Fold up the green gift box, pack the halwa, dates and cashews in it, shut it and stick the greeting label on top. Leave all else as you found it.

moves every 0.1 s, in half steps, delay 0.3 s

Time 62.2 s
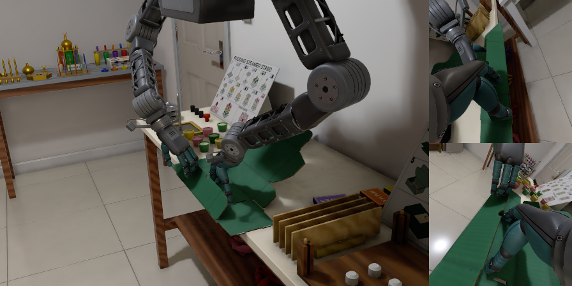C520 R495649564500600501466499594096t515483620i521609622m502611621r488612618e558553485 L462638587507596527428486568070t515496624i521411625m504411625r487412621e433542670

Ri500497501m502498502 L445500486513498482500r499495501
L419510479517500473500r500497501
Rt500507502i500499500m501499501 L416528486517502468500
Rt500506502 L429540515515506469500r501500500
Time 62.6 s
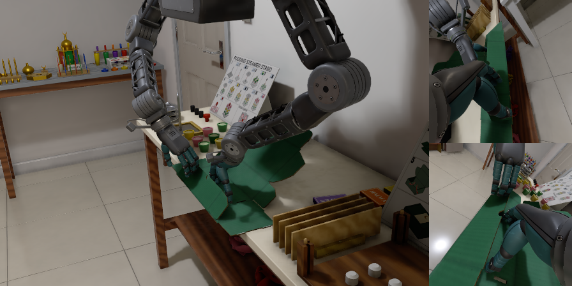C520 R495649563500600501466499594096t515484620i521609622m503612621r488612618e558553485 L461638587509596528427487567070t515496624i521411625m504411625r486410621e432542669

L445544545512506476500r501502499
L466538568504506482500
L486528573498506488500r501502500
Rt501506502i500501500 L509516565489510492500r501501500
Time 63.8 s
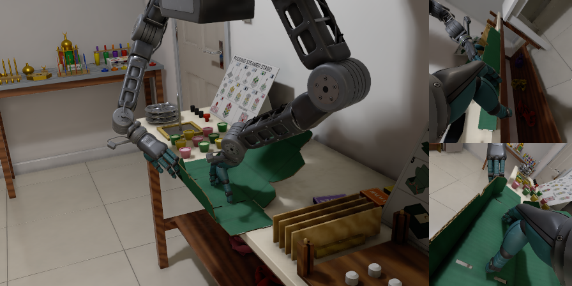C520 R495649563500600501466499594096t515484620i521608622m503612621r488612618e558553485 L451647603541590514438516576070t515496624i521411625m504411625r488411622e438542676

Rt501508502i500498501m501499501 L539482471478502527500
Rt501509502i500497501 L537482455487500527500
L532484445498500526500
Rt501507502i500499500 L517488437504500520500i500497500
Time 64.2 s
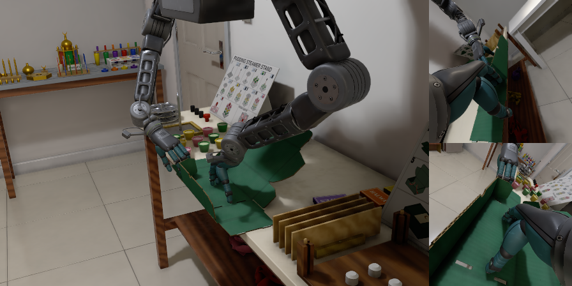C520 R495649564500600501466498594096t515483620i521609621m503611621r488612618e558553485 L459645602528595492440524577069t515496624i521411625m504412625r487410622e445538686

Rt500508503 L496492441505500513500i500497500
Rt500510503i500498501m501497502 L488498461i500497500
Rt500511503 L492500481i500497500
Rt500511503
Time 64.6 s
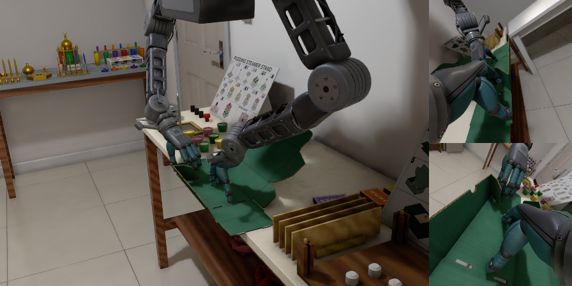C520 R495649563500600501466499594096t515484621i521607622m503612621r488612618e558553485 L465642591511599488437517576069t515496624i521413625m504411625r487410622e445539685

Rt500509502i500499500m501498501
Rt500507502i501500500m501499501 L497500504t500502500i501498500m500498500r500498500
Rt500506501i500501499 L502484508503496501500t500513500i501485499m500486500r500490500
R501514497t500501500i500504499m502501501r500502499 L508462516503492501500t500522495i501471491m500480497r501480497
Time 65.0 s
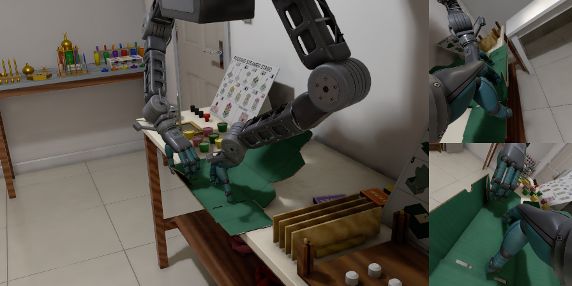C520 R495649563500600501466499594096t515484621i520607623m503612621r488612618e558553485 L463641585509599489436514576070t515496624i521410626m504411625r487410622e444541682

R501496497t500497498i500506497m501502500r500503499 L509450518503488501500t500518495i501472489m500481496
R502470499t500495498i500506498m501502500 L507456512501486502500t500512494i500483491m500487496r500485496
R499448498498506501500t500494497m501502499r500502499 L504466500501484502500i500495497
R501442493498518501500t500497498i500502499e500482470 L503476494501484502500i500501500
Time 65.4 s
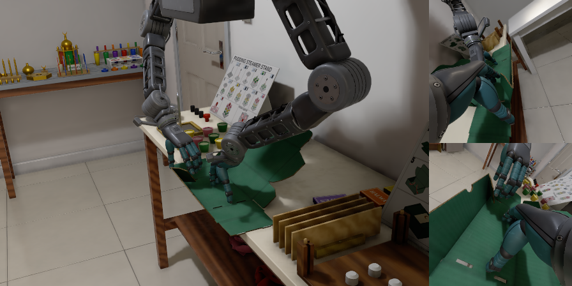C520 R495649563500600501466499594096t515484621i521608622m503612621r488612618e558553485 L464638587509599490434513574096t515508624i521394624m504399625r487400621e443539683

R503450485497528499500t500499500 L502482490501484502500i500502500
R507458474497534499500 L502484490501484502500
R512466462497536499500 L502486487503484501500
R514470454497536499500 L504486486503484501500
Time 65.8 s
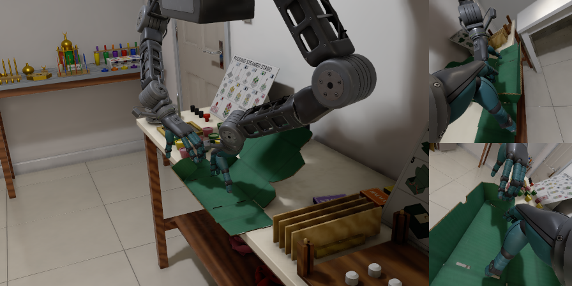C520 R496639562500600500474500596096t515479618i521614619m504615620r487616617e559550481 L465630588508599492425511566096t515519619i521385620m504386621r487386618e440535685

R516472449496536500500 L505488484500484500500
R515476447496536500500 L504490486500484500500
R515480447497538499500 L503492485501486502500
R513482448496538497500e483470464 L503494485501486502500
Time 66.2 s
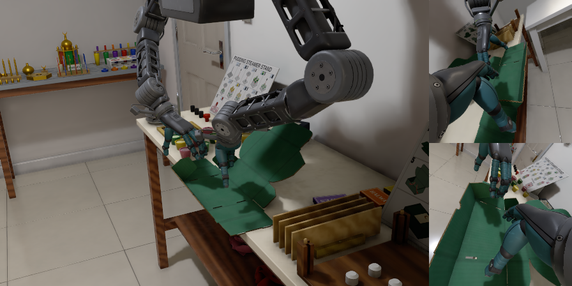C520 R498632554500600497499503600096t515479619i521614619m504615620r487616617e553545469 L466627586508600494418510557096t515520618i521387621m504386621r487386617e438536683

R511486456496536500500 L505498479502482504500
R507490467494536501500 L507500471503476505500e491526462
R505492470495536503500 L508502464504472507500
R503492471495536503500 L509502461504472507500
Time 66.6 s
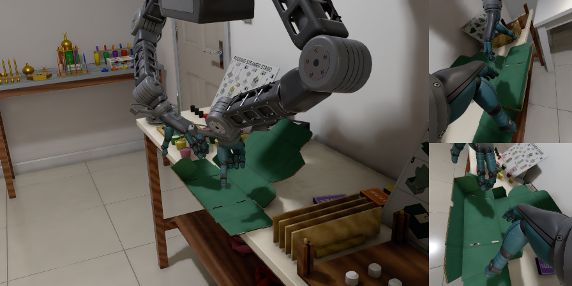C520 R501627543499600495525505597096t515479619i521614619m504615620r487616617e549537460 L467625582507600495412509548096t515520618i521387621m504386621r487386617e436538679

R503494471495536503500 L509506457502472508500
R501496472495536503500 L510508454502472508500
R501496472495536503500 L509514452502472508500
R501496472494536501500 L510516450504474507500
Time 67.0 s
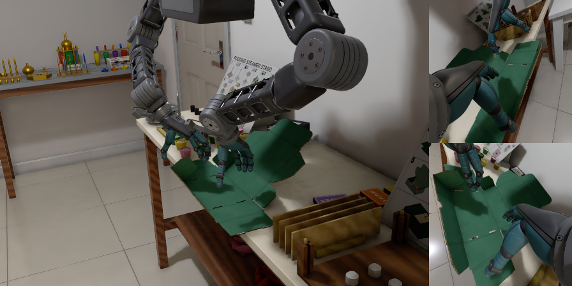C520 R502625537495600492549510587096t515479619i521614619m504615620r487616617e546535456 L468625575503600499405503530096t515520618i521387621m504386621r487386617e434543670

R500498478496526500500 L507514462503480505500
R501500488498512501500 L503506480
L502502499500498500500
R502500504500500500500
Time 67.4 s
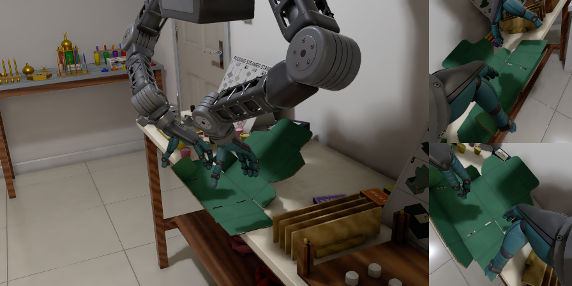C520 R502624531491599490569514571096t515479619i521614619m504615620r487616617e542533454 L470628565497600500401497511096t515520618i521387621m504386621r487386617e431548655

hold
Rt507505502i501502499
Rt538529504i502509495m500508499r500502499
Rt560561491i504519488m500521495r499510496
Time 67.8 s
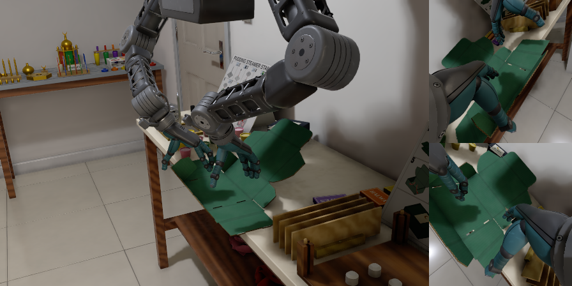C520 R502624530490599490571514569096t515479619i521614619m504615620r487616617e542533454 L470629564497600500400497509096t515520618i521387621m504386621r487386617e431549652

Rt554589470i504522484m500530488r497522488
Rt514596454m500526486r496520488
Rt485571461i502508493m500516489r496516488
Rt475538480i502507493r498509491
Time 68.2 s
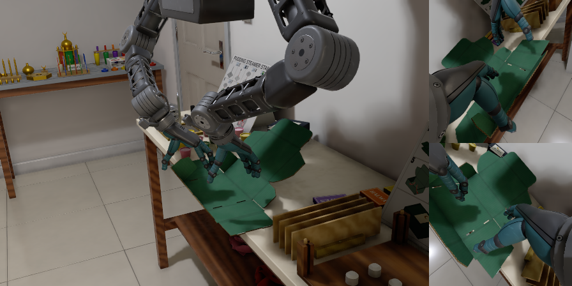C520 R502624530490599490571514569096t550503622i523623614m504624619r487619616e541533454 L470629564497600500400497509096t515520618i521387621m504386621r487386617e431549652

Rt482513495m500504496r499506494
Rt491504499
R505502509495508503500t496502500i500502497m500502498 L500512496499496498500
R518504525489520508500 L503528492499488494500
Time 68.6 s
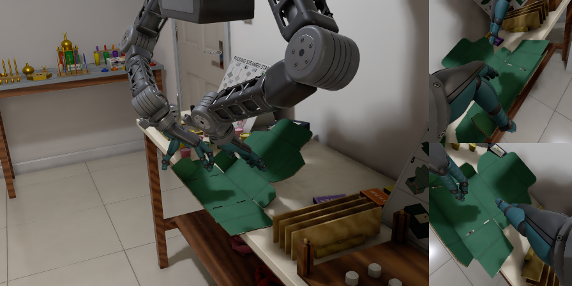C520 R502624530490599490571514569030t562601575i527642599m504651605r483643600e541533454 L470629564497600500400497509096t515520618i521387621m504386621r487386617e431549652

R523504535483528511500 L505538488500482491500
R526504536481530512500i500501498e498536530 L506542490502482490500
R523506531481530512500i500501498 L505542493500482491500
R526508527483530511500i500502497 L504544498500484491500
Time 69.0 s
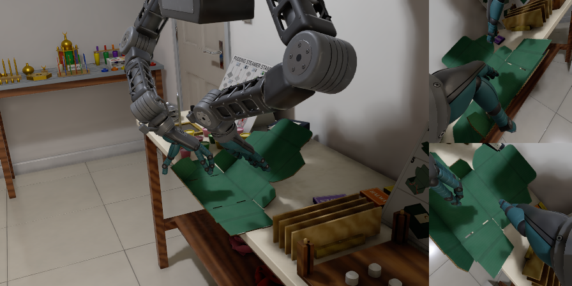C520 R504625533486598486576520561029t556604574i527643598m504653602r483645598e541535455 L471632563500600500400500503096t515520618i521387621m504386621r487386617e431550650

R523512522483530511500i500502497 L504540500499488494500
R522514516481528512500 L505534502
R521518514483526511500 L508530503
R523524510487522509500 L506528503
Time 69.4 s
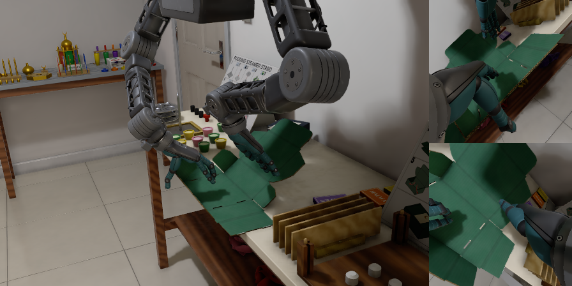C520 R508626539475594479585532543029t556604574i526641600m504653602r483645598e540542461 L472640562506600501400506492096t515520618i521387621m504386621r487386617e433553641

R520538503492514506500 L503524501
R519550497495506503500 L501520502
R506546494497502504500 L500518500e513508495
R490528494500502504500 L502518499
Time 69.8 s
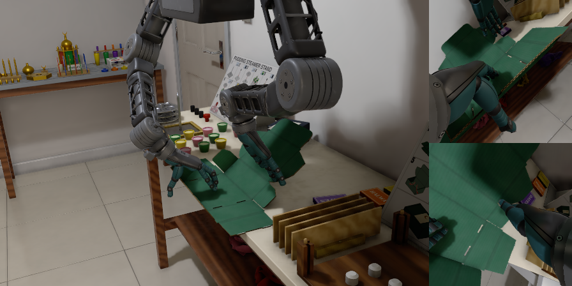C520 R512630541463589474588543522028t556604574i526641600m504653602r483645598e538547466 L473647562507600500401507490096t515520618i521387621m504386621r487386617e435555639

R485512492500500504500i500501498e501502502 L503518501
Ri501501498e504502503 Li500496497
R490504494i501497503 Li501496496
Ri502499500 Li501495495m501501502
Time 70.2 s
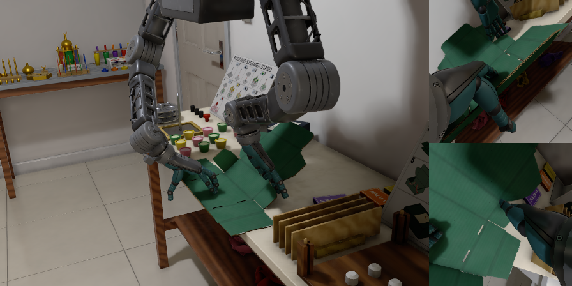C520 R513638541460588474587546518030t556604574i526644597m504653602r483645598e538549468 L473650562509600501401509490096t515520618i521387621m503385619r487386617e437556637

Ri501497503 Li501496495
R484498491505500504500i502499500 L502512508501508511500i500501500
R471490484516502505500i502496503 L501510515500520518500i500504503m502501503
R460488480525504500500i502498500 L501508520500528522500
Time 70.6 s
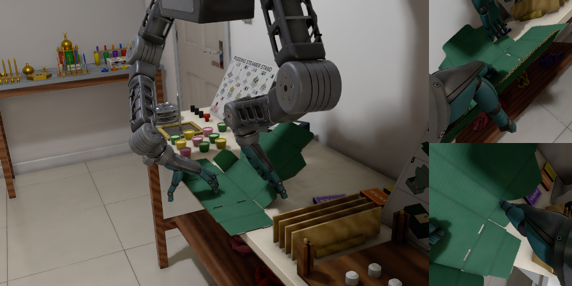C520 R513638541460588474587545518030t556604574i526645596m504653602r483645598e539549469 L473650562510600501401510490096t515520618i521384619m503385619r487386617e437556637

R453496484526508493500i501496503 L502506521500532525500t500491503i499501500m501502501r500501501
R454506490524510485500i501497501 L504506520501532524500t500481506i499505501m501505502
R464514496517512477500i501496503m500500499 L507506521502532526500t500477506i499507502m501507502
R468520499513512473500 L505504522504532525500i500507502
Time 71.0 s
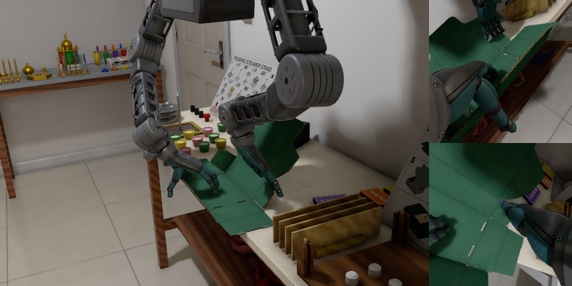C520 R508637539461591486588541522031t556604574i527646594m504653602r483645598e538545464 L473649564504600501400504503096t515520618i522386619m503384619r487386617e437555642

R473526501511512469500i500497504m501499500 L503504523504534525500t500489501i500505501
R480526501511510469500m501499501 L502506521506534524500i500505501m501505503r500501500
R485526501508508469500i499496506m500500501 L501504520508532523500t499499500i500504501r500502501
R488526502506508468500m500501500e462528536 L501504520509532525500t499503500i500502501m501503503
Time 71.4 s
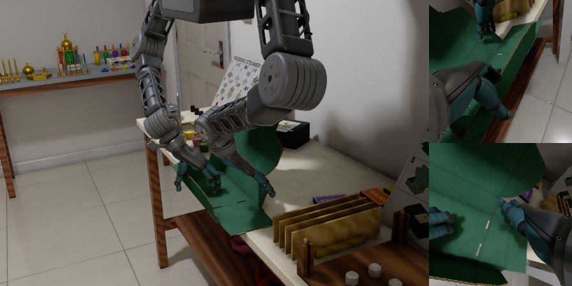C520 R503639539475597499595525519031t556604574i528645592m504654601r483645598e530545462 L474647567494600502403494522096t516499624i521390620m503387618r487387618e438554652

R488528502506508468500i498495507m500499502 L501506520510532524500t499505500i500500501
R492528502506508468500i498494508 L501506520509530522500t500507499i500499500
R493528499506508468500 L499508516510524519500t500510498i500497499m502500502r500501500e537510514
R496528502506508468500i497492510 L499510514508518516500m503501503
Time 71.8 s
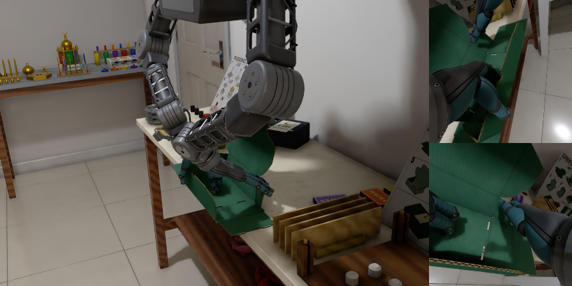C520 R502644539500600507599500513032t556604574i529646592m505655600r483645598e521549468 L475645571485599508411483542090t516496624i520392620m502388619r487388619e442554658

R499530503506508468500 L497512511507510512500t497507498i501497499m503501502
R501530502504508469500i497492510 Lt496506499i501497500m503500503
R504530503504508469500 Lt496505499i500497499m503500502
R505524502502506478500i497491511
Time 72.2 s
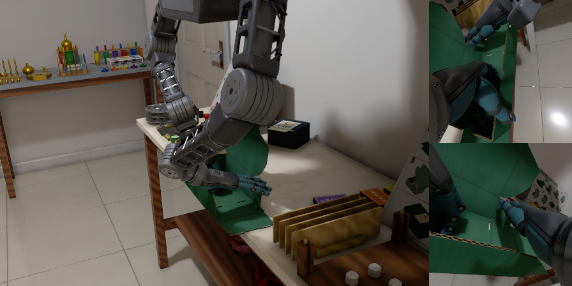C520 R503649540525596511596474507031t556604574i528646592m505654601r483645598e512555478 L476644573480597515420475555096t519506623i520389620m501388619r487389619e447555661

R503516501501502493500i497490512m500498502 Lt497502499i500499499
R502514499m500499501 Lt498502499m503500502
Ri497490511m499500500 Li500499500m503499502
Ri497489512 Lt498499500i500500501
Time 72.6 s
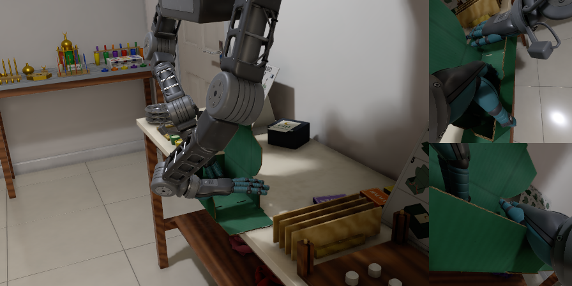C520 R504652541547588512588453501031t556604574i527646593m505653602r483645598e505559490 L476644573480597515421474555096t517513621i521386619m501388619r487389619e447555661

Ri497488513 L493490508t498500500i500500501
R500514500 L493450508t497503499i500500499m502497501r500497498
R500514500498500501500m501500500 L496440505t499507497i500499499m502497499r500494496
Ri498488513 L496462502t498507497r500493496
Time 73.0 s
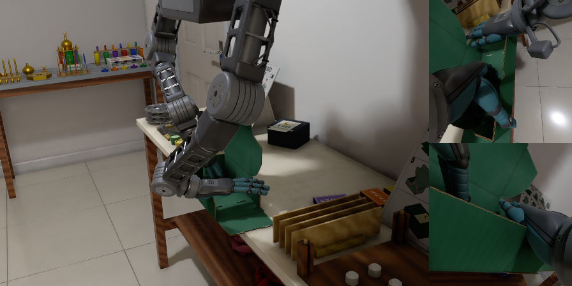C520 R504652541546588512588453501031t556604574i527646593m504653602r483645598e505559490 L476644573479597515421474555096t517515621i521385619m501388619r487389619e447555662

hold
Ri498487514 L498498501r500498499
Ri498486514
Ri498485515 Lt501501499
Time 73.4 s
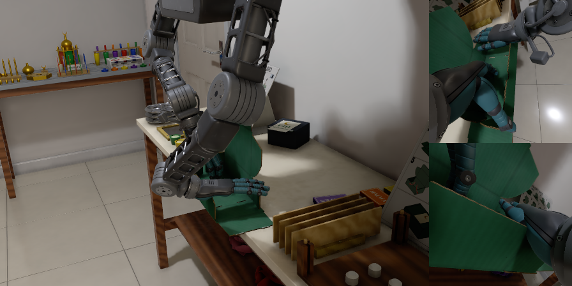C520 R504652540546588512589454501031t556604574i526646594m504653602r483645598e505559489 L476635574476596517422471556096t515520618i521384618m504384619r487384616e446554664

L499490503t502495503i500507504m500507504r500507505
R499514503i499486515 L498452501t501488506i500511507m500512506r500512506
Ri499485515 L492420502502504499500t501489505i500511506m500512505r500512506e491488516
L480426508503510494500t500490504i500511504m500511503r500513503
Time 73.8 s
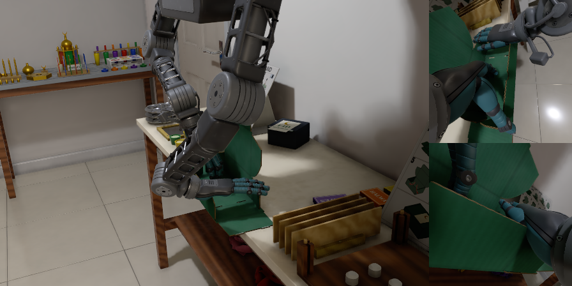C520 R504652540546588513588453501030t556604574i526645595m505653602r483645598e505559489 L475635574476595517423470556096t514522617i521384618m504383619r487382615e446554664

L467456520503516485500t500489502i500511502m500510501r500510501
L442480540504520478500i500509501m500513501r500512500
Ri499485515 L424494558504522473500i500512500m500512500r500511500
L414500573504524473500t500494500i500512500m500512500r500512500
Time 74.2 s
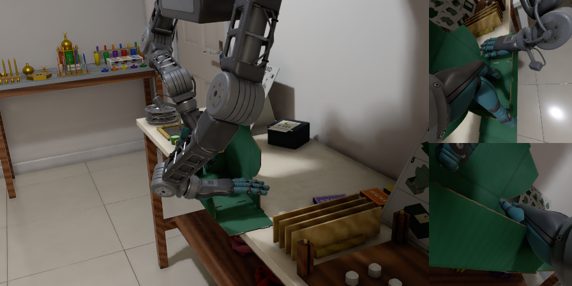C520 R504652540547587513588453501030t556604574i526645595m505653602r483645598e505559490 L474623574478596519424471558096t515511623i521396624m504396625r487396622e444551667

L420502576502524474500t500488500i500511500m500512500r500512500
Ri499485515 L437504574501524472500t500488500i500512500m500512500r500512500e496444556
Ri499485514 L458512570500524470500t500489500i500505500m500505500r500505500
L474526566498524471500t500490500i500505500m500504500r500504500
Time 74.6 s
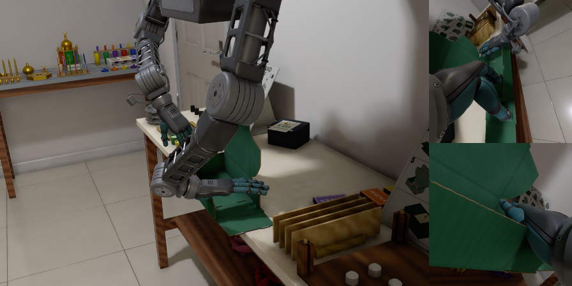C520 R504652540547587513588453501030t556604574i527645595m505653602r483645598e505559490 L459620586501597523430484570072t515500624i521413625m504413625r487412622e438541678

Ri499484515 L479540563497524472500t500497500
Ri499484515 L484556560495526473500t501488499i500509499m500506499
L487566557495526473500t500497500i500503500m500502500
L486572555497526472500t501485498i500508499m500504499
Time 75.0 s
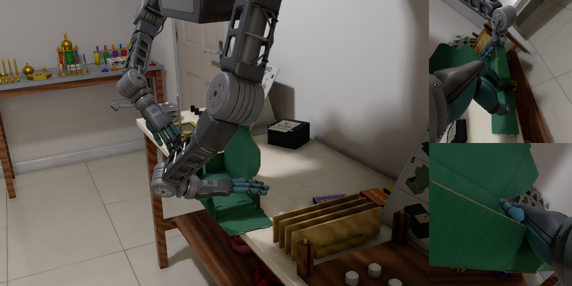C520 R504652540547587513588452501030t556604574i526644596m505653602r483645598e504559490 L452623598522595521440496580052t515488625i521420625m504421626r487420622e438531687

L485572549497524472500t500503500i500496500m500498500
L482570543501522472500
Ri500484515 L474568536506518469500
L463568529510516468500
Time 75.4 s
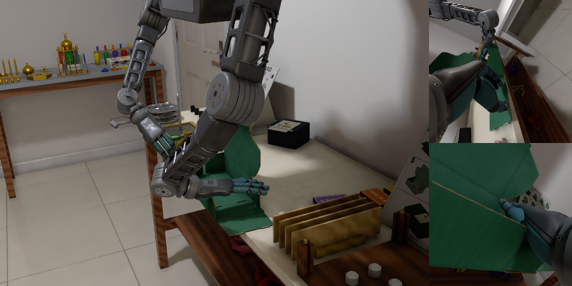C520 R504652540547587513588452501030t556604574i526644596m505653602r483645598e504559490 L449635609543589512456509589039t515480624i521426625m504425625r487422622e441532689

L458562520510512472500
L473538512507508483500
hold
Ri499484515 L499502507
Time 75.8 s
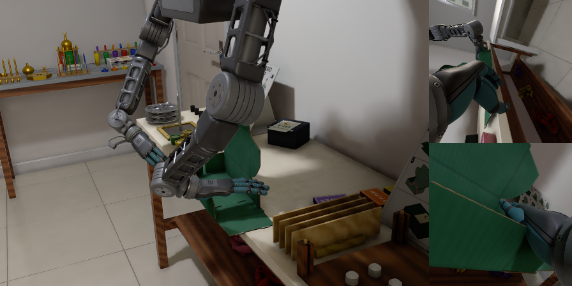C520 R504652540547587513588453501030t556604574i527644596m505653602r483645598e504559490 L444651617566575506473515595045t515483624i521423625m504423625r487422622e443542680

hold
hold
hold
hold
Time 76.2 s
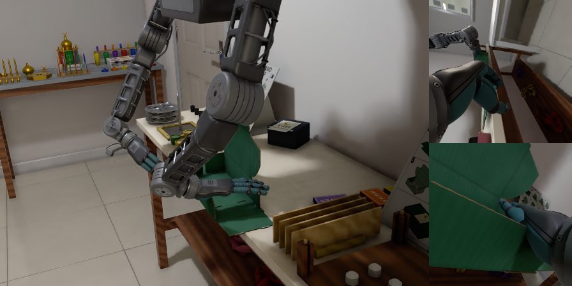C520 R504652540547587512588452501030t556604574i527643596m505653602r483645598e504559490 L442654617569572506476515596045t515483624i521423625m504423625r487422622e442547673

L500500504
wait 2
Ri499484515 L500504504
L515528515503502496500
L531552524503504494500
Ri499484516 L546540528502504495500
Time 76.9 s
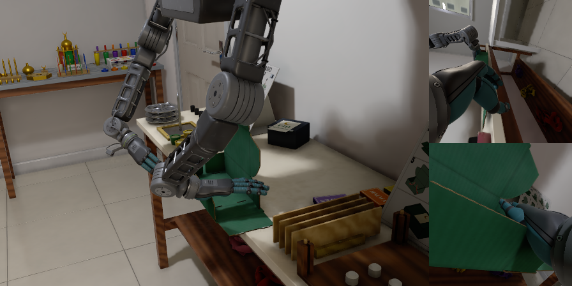C520 R504652540547587513588452501030t556604574i527643596m505653602r483645598e504559490 L442654618569572507476514596045t515483624i521423625m504423625r487422622e442547673

L546508523
L530468518
L515440508
Ri498482517 L507422501
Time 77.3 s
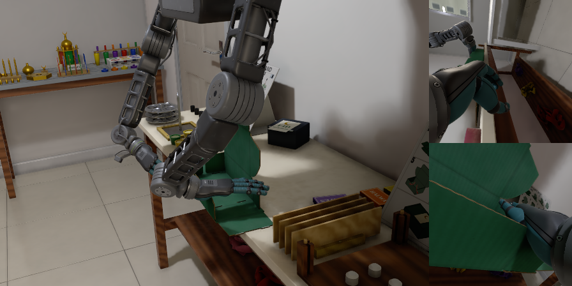C520 R504652540547587512588452501030t556604574i527644596m505653602r483645598e504559490 L449661621572569506479514597045t515483624i521423625m504423625r487422622e445551668

Ri498481517 L506416494
L511414483
Ri499483516 L515416472
R502516504i499484515 L524424460r499500500
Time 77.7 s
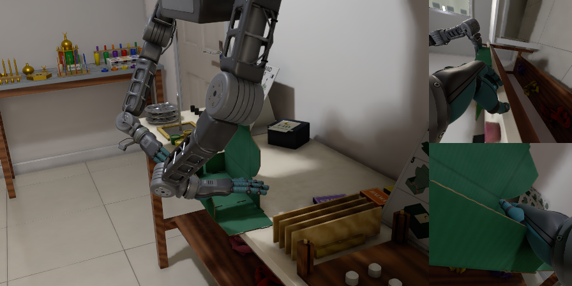C520 R504652540548587513588452501030t556604574i526645596m505653602r483645598e504559490 L453649622571570506479513597045t515483624i521423625m504423625r488422622e446543681

L532432454
Ri500484515 L544446447
L552460443
L556474443499500503500e511510499
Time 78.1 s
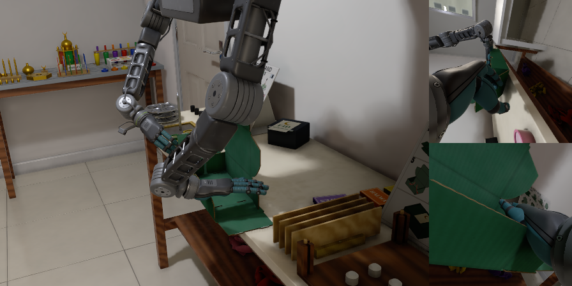C520 R504652540548587512588452501030t556604574i526644597m505653602r483645598e504559490 L456633616571570506479513597045t515483624i521423625m504423625r488423622e444533690

L557482445497500506500
L553492450495500512500
L546498453496498518500m499499500
Ri500484514 L540508456501494520500
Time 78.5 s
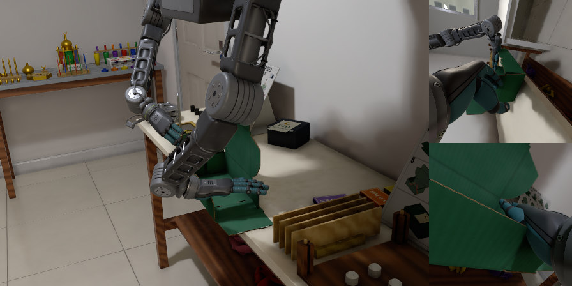C520 R504652540548587512588452501030t556604574i526644596m505653602r483645598e504559490 L467625604570571506478513597045t515483624i521423625m505423625r487422622e444531691

L539518462505492518500m499498501
Ri501483515 L536534470509488518500i501492502
L532546483513486516500i501488502
Ri500483515 L530554498517486511500i501489502m501500500
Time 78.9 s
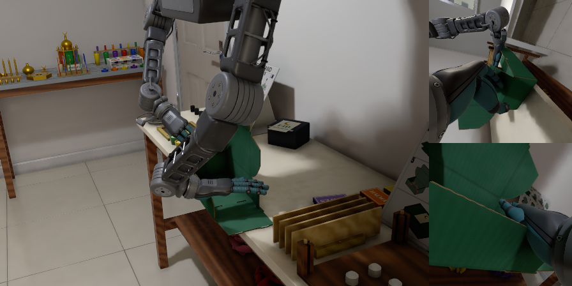C520 R504652541547587513588452500030t556604574i526644596m505653602r483645598e504559490 L476625595561579507475511596042t515483624i520431624m504423625r487422622e446534689

L527550508518486509500
Ri499483515 L516532509
Ri499484515 L506514508505496502500i500501500
Li500503500
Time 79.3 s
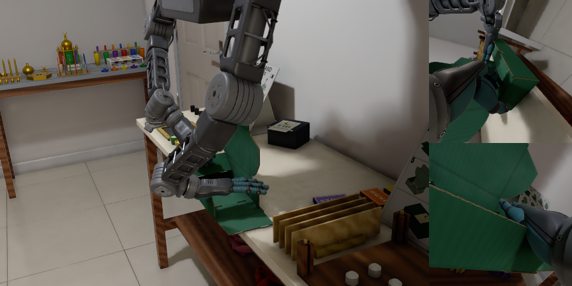C520 R504652541548587512588452500029t556604574i528643597m505653602r483645598e504559490 L481633592553583517466502594047t515483624i521420626m504422626r487422622e446541683

Ri498484515 Li500505500
Li500506500
L502504504503500501500t500496500i500498499m500505499r500505500
L513518507505498502500
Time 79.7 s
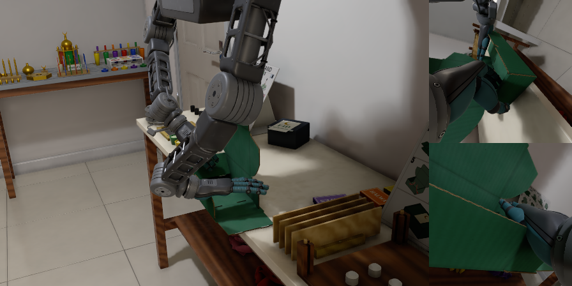C520 R504652541548587512588452500030t556604574i528643597m505653602r483645598e504559490 L483637593551583524463496593049t515484624i521417626m504422626r487422622e446544680

L522532511508494503500t500496500m500505500r500505500
L523536513506494503500t500497500i500499500m500499500r500505500
L517532511505496504500t500497500m500499500r500505500
L512522510t500497500r500505500
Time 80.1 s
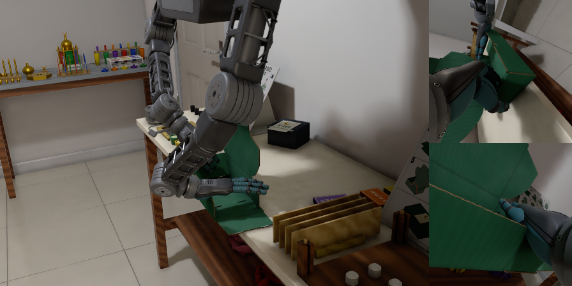C520 R504652541548587512588452501030t556604574i527644596m505653602r483645598e504559490 L485639594550583526462494592045t515481624i521416625m504425625r487427622e446544679

Ri498483516 L506514508502498504500t500497500r501500500
L503506505499500503500t499497500
Ri498483516 Lt499497500
L501504506t500499500i500503500m500501500r500496500
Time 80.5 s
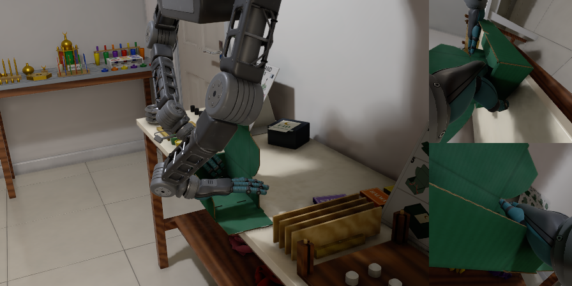C520 R504652541548587512588452501030t556604574i527643597m505653602r483645598e504559490 L488645595548583529460491591043t516478624i521415625m504423625r487430622e448547677

L500504504499500498500t501496499i500505500m500502500
L500504504499502498500t501495499i500506500m500503500r500498500
L498502505
Ri498482516 L498502505498502501500r500502499
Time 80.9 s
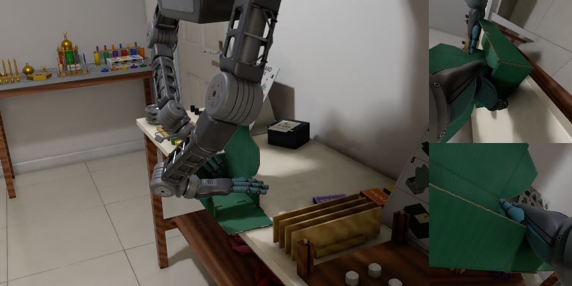C520 R504652541548587512588452501030t556604574i527644596m505653602r483645598e504559490 L488645596547584528460491591040t515475624i520415625m504423625r488427622e448547677

Lt500498500i501503500m500503500
Li501503500m500504500
L498500505500500500500t500498500
Li500503500m500504499
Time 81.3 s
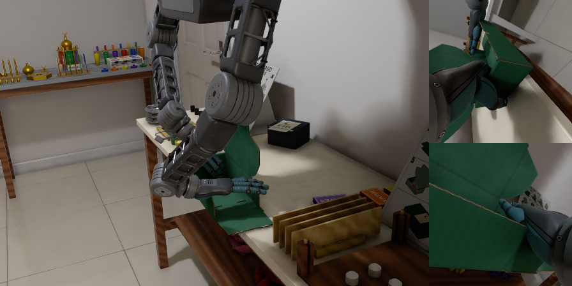C520 R504652541548587512587452501030t556604574i527643597m505653602r483645598e504559490 L488645596548584526462493592033t516470623i520420625m504425625r488427621e448547677

Ri498484515 L498502505500500500500t500498499i500503500
Li500503500m500504499
hold
hold
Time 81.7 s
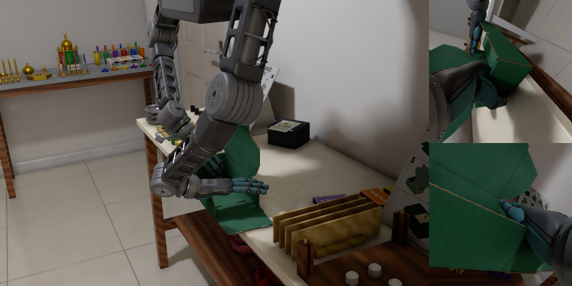C520 R504651541548587512587451501029t556604574i527643597m505653602r483645598e504559490 L488645596548584525462494592030t516468623i521421625m504426626r488428621e448547678

L497500506499502498500t500498500i500503500m500504500
L497500506497504499500t500497500i500504500
L497500506495504498500t500495499m500505499
L498502505495504498500t500494499i500505500m500506499
